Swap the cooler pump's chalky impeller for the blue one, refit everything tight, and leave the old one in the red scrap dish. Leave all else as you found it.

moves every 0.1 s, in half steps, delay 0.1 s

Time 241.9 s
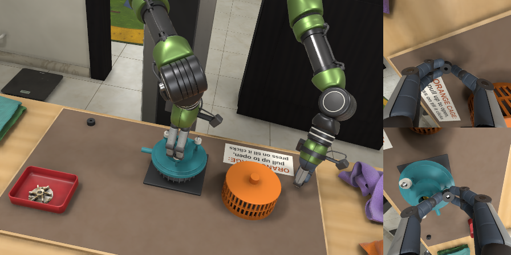C541 R512653404494599489461488409011t500485645i512513646m488514646e478566463 L597677410506600508445510417012t500515644i512486646m488485646e581572483

R502506492499640496500
R502506494499642497500
R500506494499642497500
R500506494499642497500
R500506494499640497500
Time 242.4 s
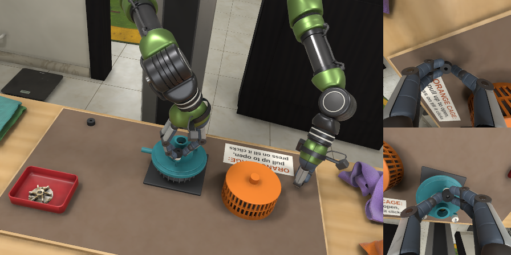C541 R512653404488599500401488493011t500484645i512513646m488513646e472573474 L597677410506600508445510417012t500515644i512486646m488485646e581572483

R499504496499632497500
R499504496499592497500
R501502496498548499500
hold
hold
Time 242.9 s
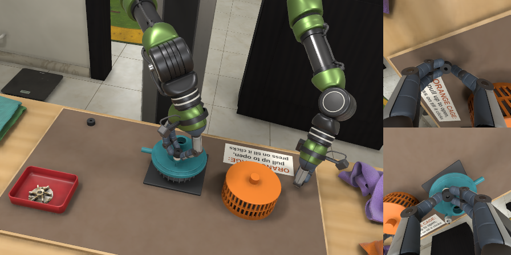C541 R512653403492599507421489561012t500484645i512512646m488513646e470577483 L597677410506599508445510417012t500515644i512486646m488485646e581572483

R501502498
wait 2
Rt500508497i500495498m500494498 L503498499
Rt500501500i500499500m500499500 L500482500
Rt500499500i500501500m500501500 L494456500500502500500
R501500498t500498500i500503500m500503500 L483438501500504500500
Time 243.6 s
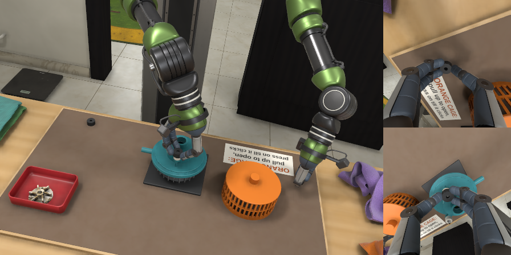C541 R512653403491599507422489561013t500483645i512513646m488514646e470577483 L597676411506599509445510417012t500515644i512486646m488485646e581573485

R501492496t500497500i500504500m500504500 L453422504500510500500
R497480497t500493500i500509500m500508500 L420414506502518501500t500493498m500507498
R477472505t500488500i500515500m500512500 L392414509502524501500
R450472518t500491500i500512500 L374422512502526501500
R416480534i500507500m500507500 L361438514500526500500
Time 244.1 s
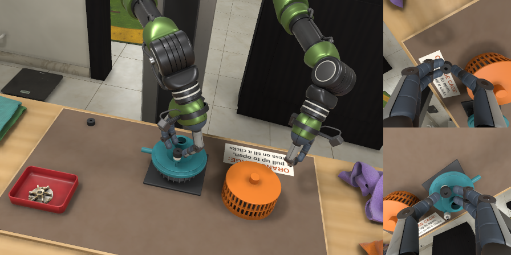C541 R511649404491599507422489561029t500476646i512522647m488521646e469577485 L585658413507599508437510423012t500515645i512486646m488485646e573579498

R389488546 L355450514500526500500
R375494554 L350460515502526501500
R372494558 L348466514502524501500
R372494558501500503500 L348476516501522503500
R373496556 L348486514501518503500
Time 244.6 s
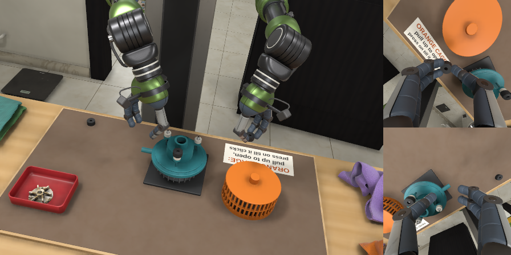C541 R488645415492599506422490561041t500470646i512529647m488528647e460582502 L552645416509599506423511437012t500515645i512486646m488485646e566581505

R373496556 L346494514501514503500
R375496554 L348500514499512502500
R387496550 L357502513499510502500
R404498543501500503500 L376504513499508502500
R431500532 L409504509501506503500
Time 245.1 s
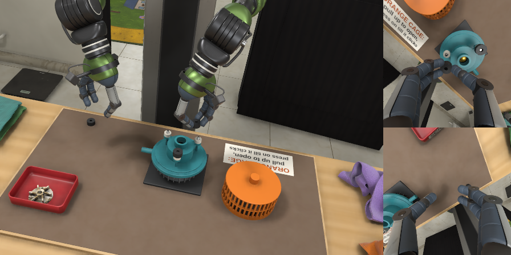C541 R459642428491599507422489562041t500470646i512529647m488528647e458582517 L518642420509599505416511446012t500515645i512486646m488485646e559580503

R456502519 L442504504
R479502508 L471504499
L486504498
hold
R501504498
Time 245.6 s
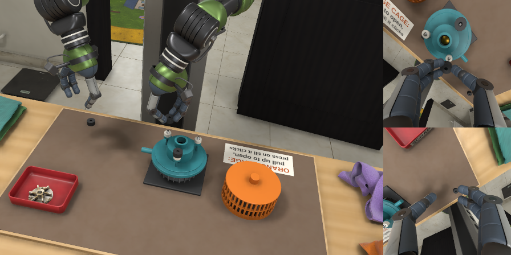C541 R449642433491599507422488561041t500470646i512529647m488528647e459582520 L505642422509599506415510449012t500515645i512486646m488485646e555578500

Li500505499m500507497
hold
hold
hold
hold
